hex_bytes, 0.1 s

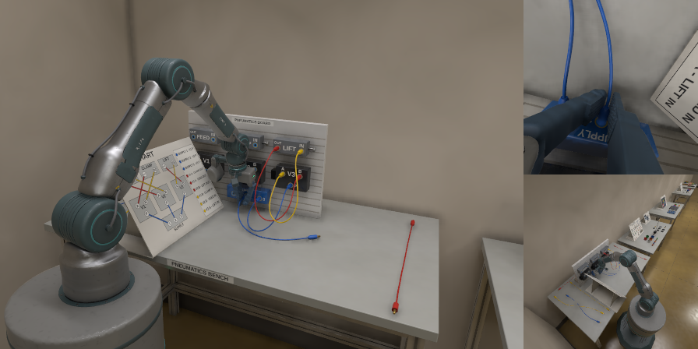R -60 553 1356, 9 97 23, -92 -1 40, 9. Base. Camera 593, 1 31 95, 100 -3 0

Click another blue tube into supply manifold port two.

7E98017F9800800800FEA800800800
